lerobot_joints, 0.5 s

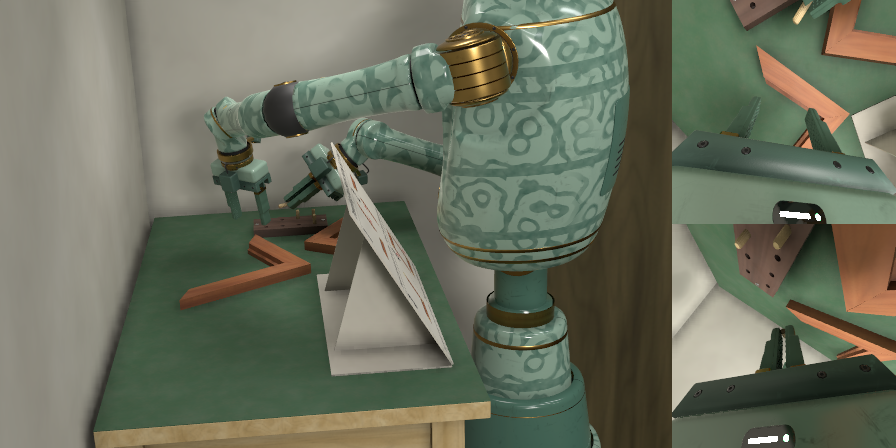R joints 5 10 -20 113 23 -69 -24, 495 -125 93, 76 24 -60, -63 46 -62, 6. L joints 81 3 -97 51 120 -81 141, 539 -5 98, -6 -22 -97, -95 30 -1, 63. Torso joints 428. Base. Camera -267 1816 765, 31 -89 -33, -95 -31 -5
{"right_j1.pos": 5.5, "right_j2.pos": 9.6, "right_j3.pos": -20.4, "right_j4.pos": 113.1, "right_j5.pos": 22.9, "right_j6.pos": -69.1, "right_j7.pos": -24.2, "right_grip.pos": 6, "left_j1.pos": 80.5, "left_j2.pos": 3.4, "left_j3.pos": -97.4, "left_j4.pos": 51.1, "left_j5.pos": 119.6, "left_j6.pos": -81.2, "left_j7.pos": 141.3, "left_grip.pos": 58, "t1.pos": 428.2, "forward.pos": 0.0, "left.pos": 0.0, "turn_left.pos": 0.0}

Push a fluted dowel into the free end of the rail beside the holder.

{"right_j1.pos": 4.8, "right_j2.pos": 7.9, "right_j3.pos": -19.4, "right_j4.pos": 113.2, "right_j5.pos": 22.5, "right_j6.pos": -69.1, "right_j7.pos": -22.0, "right_grip.pos": 0, "left_j1.pos": 80.6, "left_j2.pos": 3.4, "left_j3.pos": -97.4, "left_j4.pos": 51.2, "left_j5.pos": 119.6, "left_j6.pos": -81.2, "left_j7.pos": 141.5, "left_grip.pos": 58, "t1.pos": 428.2, "forward.pos": -0.5, "left.pos": -0.5, "turn_left.pos": -0.1}
